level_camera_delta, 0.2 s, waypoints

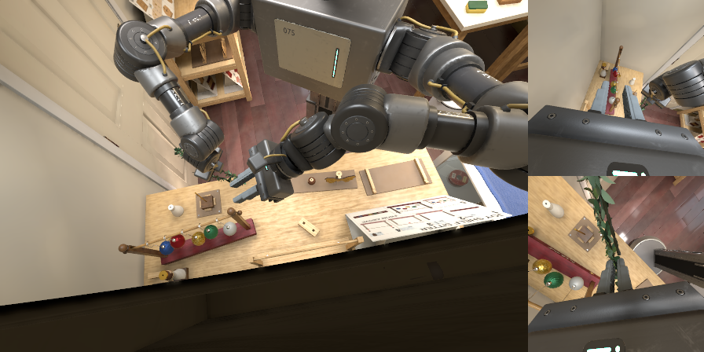R -289 780 362, -17 95 26, 40 -18 90, 7. L -124 494 171, -79 58 -19, -24 0 97, 26. Base. Camera 1104, -13 92 38, 99 14 0

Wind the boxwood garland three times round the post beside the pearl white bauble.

R492493499497484489497 L500500500 B500500500
